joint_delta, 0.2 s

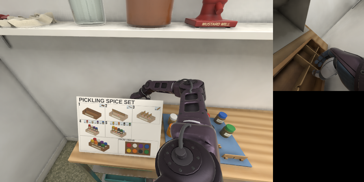R joints 62 79 -88 71 134 -38 -66, 460 -464 55, 5 2 -100, 86 50 5, 18, tips 12 24 104, 20 55 106, 5 54 105, -9 35 51, -18 33 46. Torso joints 650. Base. Head -50 38. Camera 106 -70 603, 51 -60 -62, -76 -64 0

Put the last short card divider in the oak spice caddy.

R547532515542435460574499t500500500i500500500m500500500r500498503l500500501 B500500500
